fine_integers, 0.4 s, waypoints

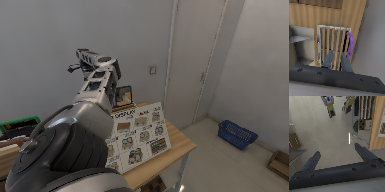R 322 -108 405, 0 0 -100, 0 100 0, 110. L 153 756 336, 1 3 -100, 23 97 3, 26. Base. Head 55 25. Camera 92 76 563, 52 74 -42, 82 -57 0
32242,-10837,40488,0,31409,24,11000,15288,75564,33630,3676,31127,509,2592,0,0,0,9612,4362

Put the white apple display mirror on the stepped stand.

32242,-10837,40488,3,31411,35,11000,15470,75478,33755,3710,31121,631,2592,-6712,-480,1262,9491,4354
